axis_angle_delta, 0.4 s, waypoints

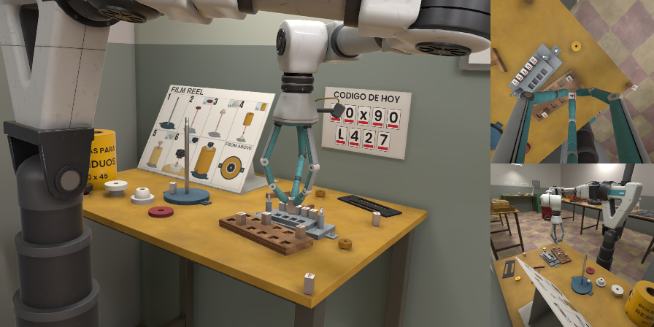R 364 -238 901, 0 -1 -100, -95 -31 1, 14, tips 0 -15 199, 12 8 199, -10 6 198. Base. Camera -328 -737 1162, 73 65 -23, 67 -74 3

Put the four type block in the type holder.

position: 7.5 6.8 -1.0; rotation: -0.01 -0.02 -1.00 41.1; gripper: 0.0; thumb: 0.0 0.3 -0.1; index: -0.3 -0.3 -0.1; middle: 0.1 0.0 0.0
base: 0.0 0.0 0.0
